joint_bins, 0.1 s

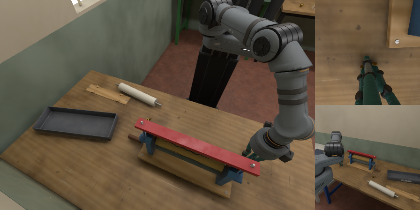R joints 25 -68 77 60 -13 50 -11, 550 256 15, 1 0 -100, 65 -76 0, 18. Torso joints 829. Base. Camera 893 -3 690, -54 -27 -80, -41 91 -2

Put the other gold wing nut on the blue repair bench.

128 128 129 128 128 127 129 70 128 128 128 128
